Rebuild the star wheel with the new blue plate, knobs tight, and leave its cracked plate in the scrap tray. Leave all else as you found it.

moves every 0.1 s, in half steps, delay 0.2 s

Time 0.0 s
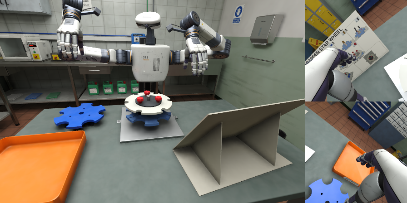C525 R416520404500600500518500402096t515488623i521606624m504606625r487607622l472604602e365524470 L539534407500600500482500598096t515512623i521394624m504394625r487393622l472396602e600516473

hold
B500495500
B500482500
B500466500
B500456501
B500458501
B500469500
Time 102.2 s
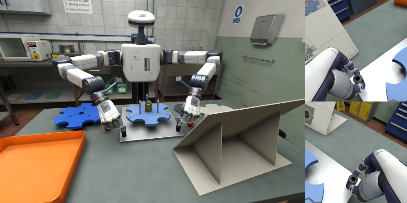C525 R465593374534593516543500410010t516529624i515563625m507545563r490543556l478542551e373542440 L530592386463593503508500600010t515472625i516438626m507455563r490458556l478458550e594530477

R500472500t500484500i500517500m500497504r500498506l501498505 L500460500500502500500t500509500m500503504r500503503l501502505
R500460500m500498507r500499505l500499503 L498436502500510498500t500504500m500500506r500501506l500501504
R500450502500498500500m500499507l501499505 L495420503500520498500i499498500m500500506r500501504l501502504
R500440502499494504500m500501506r500500502l501499504 L483404513501538496500m500500506r500500503l500501504
R497430506497488508500m500501504r500500502 L469400527499554496500m500501505r500500502l501501504e489480492
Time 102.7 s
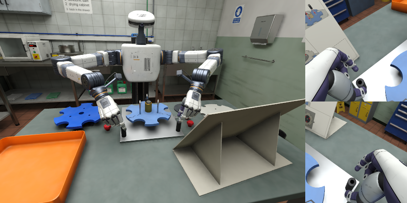C525 R465585374534593516543500410034t515513624i515581625m507543570r490541561l478540555e372539440 L529581387464593505514500599024t515480624i516427625m507456569r490460561l478460555e594527478

R494422513494484509500r500500502l500500502e497460504 L444412549497562495500r500500502
R485420524494482509500r500500502 L427434568497564495500r500500502
R475426538494480509500r500500502l500500501 L412462581497566493500r500500502
R469438549494480509500m500500501r500500502 L407484585497566493500r500500502e480498478
R462458554494482509500 L407498587497564495500e476502473
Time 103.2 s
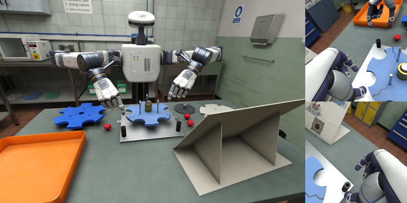C525 R462567379525596516555499416036t515512624i515581625m507544574r490541564l478540559e370531442 L515562400475595519561500579023t515480624i515427625m507457574r490460565l479461559e591523476

R463472556497484508500r500499501 L409500585496562497500e473504471
R464484552497484508500 L416502578496556497500e471508470
R467492549495486507500 L426506570498552498500e465508467
R470498543495488505500 L443522555498544500500e471514472
R475500538497490504500 L461538537498536500500
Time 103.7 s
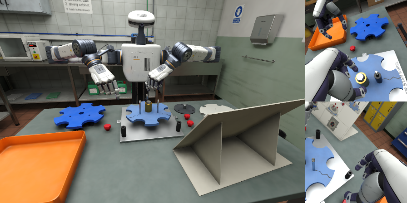C525 R452560392516598514566500425036t515512624i515581625m507544574r490540566l478539559e361528450 L494562421490596525593500538023t515480624i515427625m507457574r490460566l479461559e584524468

R480500533499492504500 L480548519498520500500
R485500528497492504500 L493546505500508500500
R491500517 L500528500
hold
hold
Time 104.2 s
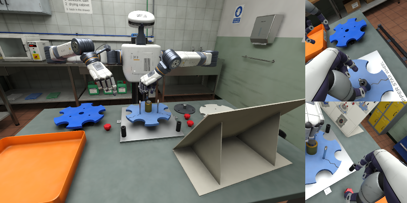C525 R447560400512599512571499430036t515512624i515581625m507544574r490540566l478539559e355529455 L489571426495597525598500522023t515480624i515427625m507457574r490460566l479461559e581530465

hold
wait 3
R502500498 L502500498
hold
hold
hold
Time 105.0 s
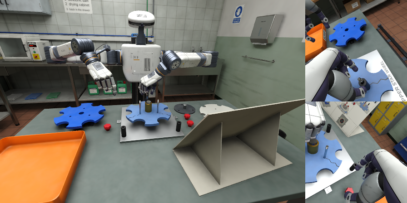C525 R447560400512598512571500430036t515512624i515581625m507544574r490540566l478539559e356529455 L489571426495597525598500522023t515480624i515427625m507457574r490460566l479461559e581530465

L500522502
L500542502
R500500500 L500550502
L500540500e502514500
L500524500
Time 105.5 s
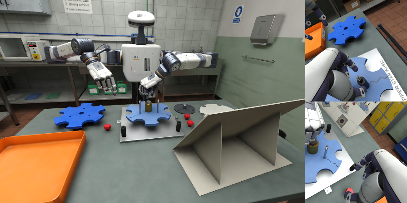C525 R447560400512598512571500430036t515512624i515581625m507544574r490540566l478539559e356529455 L489577426495597525598500522023t515480624i515427625m507457574r490460566l479461559e582533465

L500508500
hold
hold
Lt500495500i500505500
hold
Lt500495500i500505500
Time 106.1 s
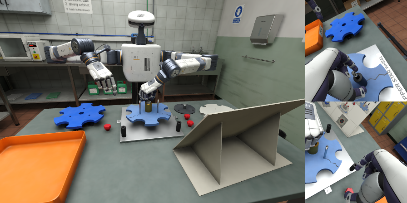C525 R447560400512598512571500430036t515512624i515581625m507544574r490540566l478539559e356529455 L489581426495597525598500522023t515480624i515427625m507457574r490460566l479461559e582534465

Lt500496500i500505500
Lt500496500i500505500
Lt499496500i500505500
Lt499496500i500505500
Lt500496500i500503500
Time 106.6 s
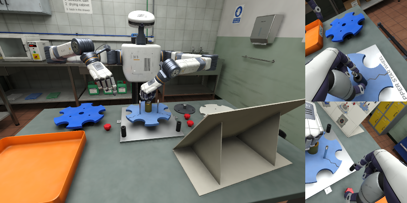C525 R447560400512598512571500430036t515512624i515581625m507544574r490540566l478539559e356529455 L489581426495597525598500522011t515472624i515435625m507457574r490460566l479461559e582534465

Lt501498499i501503499
Lt501494498i501507498m500500499r500499498l500499499
Lt501490497i502511496m500500497r500500497l500500497
Lt501489497i502511496r500500497
L500496500i501511497m500500497r500500497l501500497
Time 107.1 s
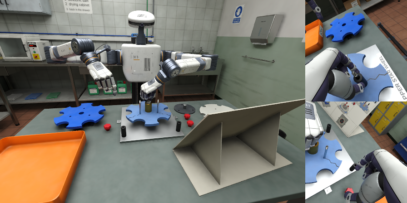C525 R447560400512598512571500430036t515512624i515581625m507544574r490540566l478539559e356529455 L489581426495597525598500522008t515470624i515437625m507457573r490460565l479461558e582534465

L500480500m500500497r500500497
L500456500i501511497m500500497r500500497l501499498
L500432500m500500497r500500497l500500498
L502414500e497456504
L507398505m500500497r500499497l500499498e501448508
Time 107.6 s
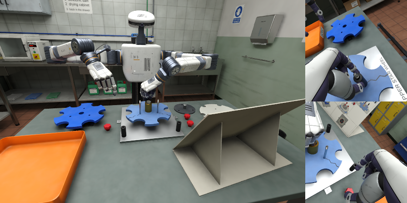C525 R447560400512598512571500430036t515512624i515581625m507544574r490540566l478539559e356529455 L489575426495597525598500522007t515469624i515438625m507457568r490460560l479460554e582531465

L520396514e511450518
L554426538m500500497e541470542
L584466560t503489497m500499498r499499499l500499499e571496568
L600506573e584518585
L597530571e577528587
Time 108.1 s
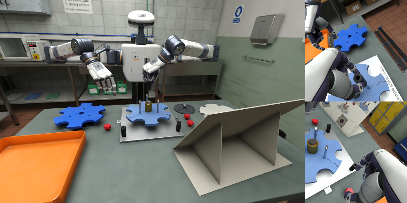C525 R447560400513598512571500430036t515512624i515581625m507544574r490540566l478539559e356529455 L496554431495597525598500522007t514470624i515438625m507456564r491459557l479459552e589522473

L577564557m500499499r500498499e565538579
R502500500 L555590543e544546559
R529502509500502502500 L532604524e528546538
R560504519497502506500 L518602511e514540521
R591502527493504507500 L509592506
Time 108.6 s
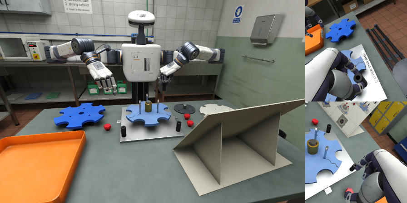C525 R448560400512598512571500430036t515512624i515581625m507544574r490540566l478539559e356529454 L516567446495597525598500522008t515470624i515438625m507455562r490457556l479459551e603532491

R606504532492506509500e567468447 L504578503
R617502538492506509500 L500564500
R619504538492506509500 L500552500
R612506535490506508500 L500540500
R598510530492506509500 L500528498
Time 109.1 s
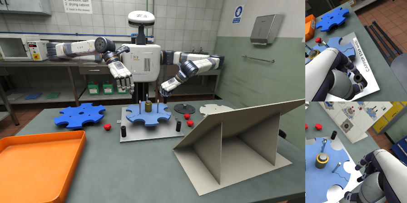C525 R472560408506600506568500427036t515512624i515581625m507544574r490540566l478539559e374522441 L517588447495597525598500522008t515469624i515438625m507455562r490457556l479459551e604539492

R575526526495504507500 L500514500
R550544517495504505500e557498478 L500504500
R523552508e525508488
R508546501
R498528500
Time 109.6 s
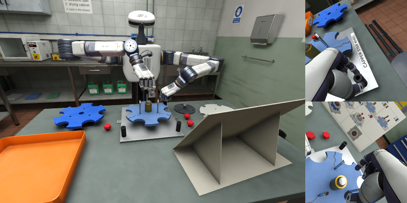C525 R491567414500600500565500424036t515512624i515581625m507544574r490540566l478539559e392519433 L518593447495597525598500522008t515469624i515438625m507455562r490457556l479459551e604540492

hold
hold
R500500500
hold
R500512498 L500500500t501495499i501505499
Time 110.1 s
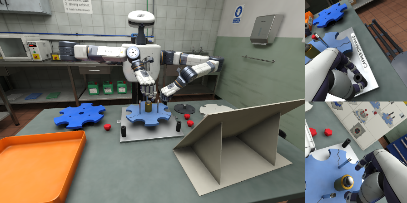C525 R491572414500600500565500424036t515512624i515581625m507544574r490540566l478539559e391521433 L517593447495597525598500522008t516470624i515438625m507455562r490457556l479459551e604540492

R500532498 L500498500t500499500i500501500
R500546500 Lt500502500i500498500
R500546500 L500498500t500504500i500496500
R502532500 L500488500t500511500i500489500m500500502r500501502l500501502
R502516500 L500470500t500522500i500478500m500502507r500504503l501503503
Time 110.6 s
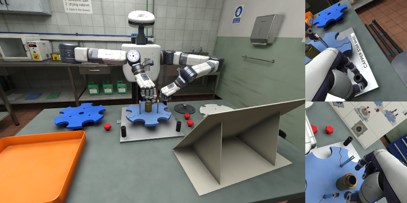C525 R491578414500600500565500424036t515512624i515581625m507544574r490540566l478539559e392526432 L517592447495597525598500522011t515471624i515436626m507455562r490457556l479459551e604540492

L500448500500496500500t500526500i500474500m500502507r500501505l500502505
L500430498498486500500t500518500m499501507r500501503
L508414491498470500500m499500505r500500502l500500502e510458524
L518400479496452499500r500499504l501500502e514448537
L532402461496442499500t500501500m500500502r500499504
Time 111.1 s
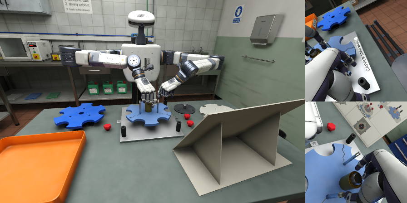C525 R492582414500600500565500424036t515512624i515581625m507544574r490540566l478539559e392527432 L518581447493597524596500528052t515499625i515407626m506457571r490459561l478461556e606535495

L544418439494438497500r500500502l500500502
L553440422494438497500r500501501l500500502
L556466419496444497500r500501501
L553486424496450497500
L546496435499458496500r500500501
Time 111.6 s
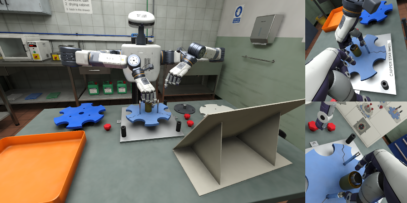C525 R492581414500600500565500424036t515512624i515581625m507544574r490540566l478539559e392527432 L527561433485598514570500571055t515501624i515406626m506457574r490459565l479461559e608526501

L538500446499464496500e497486495
L531500455499470496500
L522500467496480497500
L511502484498490500500
hold
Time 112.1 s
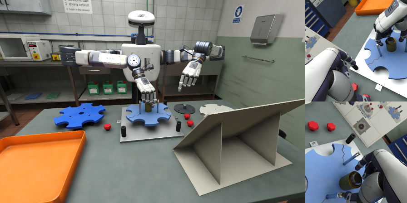C525 R492581414500600500565500424036t515512624i515581625m507544574r490540566l478539559e392527432 L537560418484598508544500590055t515501624i515406626m506457574r490460566l479461559e607524500

hold
hold
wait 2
L498500502
hold
hold
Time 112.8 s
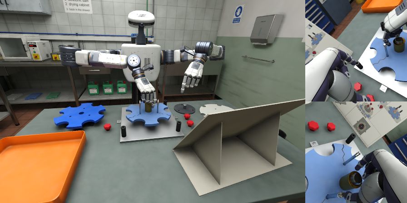C525 R492581414500600500565500424036t515512624i515581625m507544574r490540566l478539559e392527432 L538560417484598507541500591055t515501624i515406626m506457574r490459566l479461559e607524500

L500500500
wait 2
Rt500505500i500495500
hold
Rt500505500i500495500
Rt500504500i500496500
Ri499496500
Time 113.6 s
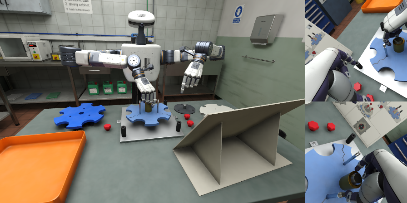C525 R492581414500600500565500424029t516516624i515577625m507544574r490540566l478539559e392527432 L538560417484598507541500591055t515501624i515406626m506457574r490459566l479461559e607524500

Rt499503500i499496500
Rt499503500i500496500
Rt499503500i500496500
Rt500503500i500501500
Rt501500500i500498500
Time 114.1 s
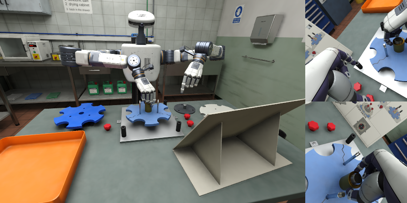C525 R492581414500600500565500424022t515521624i515572625m507544574r490540566l478539559e392527432 L538560417484598507541500591055t515501624i515406626m506457574r490459566l479461559e607524500

Rt501504500i501494499m500500499r500500499l501500499
Rt501509499i502489498m500500497r500500497l501500497
R500488500t500510498i501488497
R500466500i501490498m500500497r500500497l501500497
R500438500t500508499i501492499m500500497r500500497
R500416500t500509498i501491498m500500497l500500498e498452510
R493398505500496500500t501511498i501489498m500500497r500500497l500500498e489448514
R479388512500488500500m500500497l500500498e476450522
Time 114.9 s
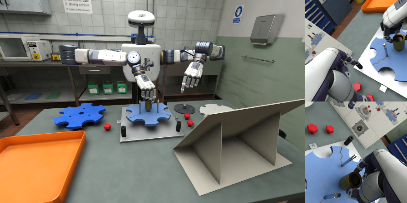C525 R492573413500600500565500424020t515522624i515570625m507544570r490540561l479539555e392521433 L538560417484598507541500591055t515501624i515406626m506457574r490459566l479461559e607524500

R450412529500476500500t501506499i501494499m500500497r500501497l500501498e444472530
R418454550500466500500t499497502i499503502m499500507r500501507l500499506e407500544
R402490559500462500500t499497502i499502502l500499507
R434504539500476500500t499499502i499501502
Rt500504500i500497500m500500502
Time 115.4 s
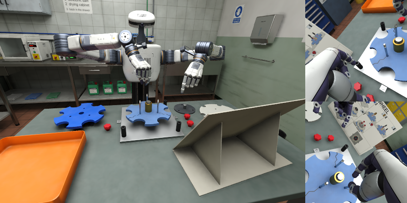C525 R480554421500600500578500437006t516531623i516561625m506543570r490540563l479539556e375517441 L538560417484598507541500591055t515501624i515406626m506457574r490459566l479461559e607524500

Rt500505500i501495500
R506502499t500505500i501495500
Ri500495500
Rt500504500i500495500
Rt499504500i500495500
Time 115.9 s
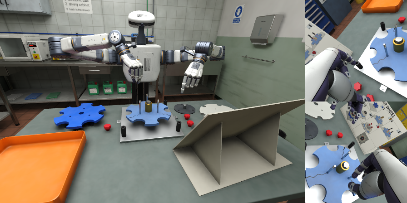C525 R475554424500600500582500443000t515535624i516557626m506543574r490541566l478539560e372518443 L538560417484598507541500591055t515501624i515406626m506457574r490459566l479461559e607524500

R504500499t500496500i500501500
R527500485500508500500t500483500i499519499
R553504467500516500500t500475500i499528499
R571518454500524500500t500480500
R576538453500526500500
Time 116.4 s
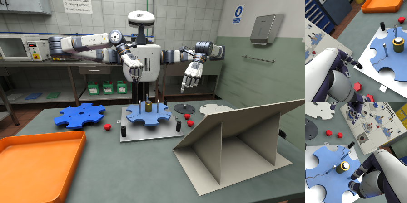C525 R478554422500600500580500440011t515528625i516563627m506543574r490541566l478539560e377517440 L538560417484598507541500591055t515501624i515406626m506457574r490459566l479461559e607524500

R557556466500526500500
R532566479500522500500e542516479
R512564492498514500500e516518489
R502554498
R500534500
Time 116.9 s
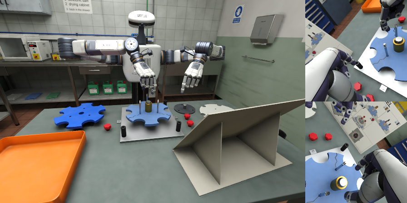C525 R491566414499600501566501425036t515512625i515581625m506543574r490541566l478539560e392519433 L538560417484598507541500591055t515501624i515406626m506457574r490459566l479461559e607524500

R500514500
hold
hold
hold
hold
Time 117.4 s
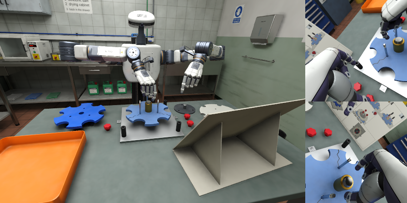C525 R491572413500600499565500424036t515512625i515581625m506543574r490541566l478539560e392521433 L538560417484598507541500591055t515501624i515406626m506457574r490459566l479461559e607524500

R500522500
R502542500
R500550500
R500540498
R500524500
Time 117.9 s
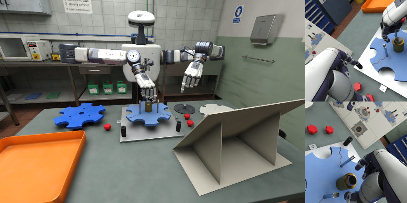C525 R492578413500600500565500424036t515512625i515581625m506543574r490541566l478539560e392525432 L538560417484598507541500591055t515501624i515406626m506457574r490459566l479461559e607524500

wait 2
R500500500
hold
Rt500506500i500495500
hold
Rt500506500i500495500
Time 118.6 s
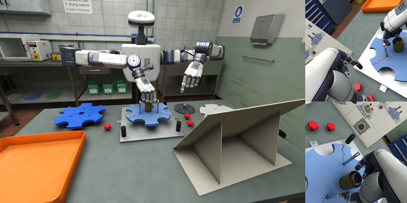C525 R492581413500600499565500424035t515512625i515581625m506543574r490541566l478539560e392527432 L538560417484598507541500591055t515501624i515406626m506457574r490459566l479461559e607524500

Rt500504500i500496500
Rt500504500i500496500
Rt500504500i500496500
Rt500504500i500496500
Rt500505500i500496500
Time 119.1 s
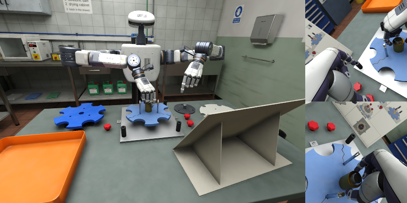C525 R492581413500600499565500424023t515520625i515573625m506543574r490541566l478539560e392527432 L538560417484598507541500591055t515501624i515406626m506457574r490459566l479461559e607524500

Rt500505500i500501500
Rt500506499i500494499r500500499l500500499
Rt501513497i502486497m500500497r500500497l501500497
Rt501519494i502479494
R500488500i502480495m500500497r500500497l501501497
R500468500t501520494i502480494m500500497r500500497l501501497
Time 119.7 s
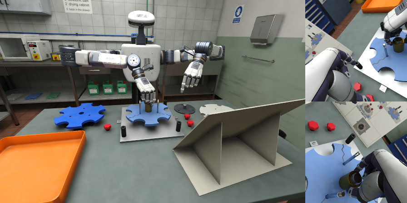C525 R491581413500600499565500424018t515524625i515571625m506543572r490540564l479539557e392527432 L538560417484598507541500591055t515501624i515406626m506457574r490459566l479461559e607524500

R500438500i503480495m500500497r500500497e501464506
R500414500m500500497r500500497l500500498e498452510
R493396505500496500500e491448515
R481388513502488500500m500500497r500501497l500500498e474450522
R452410530500478500500
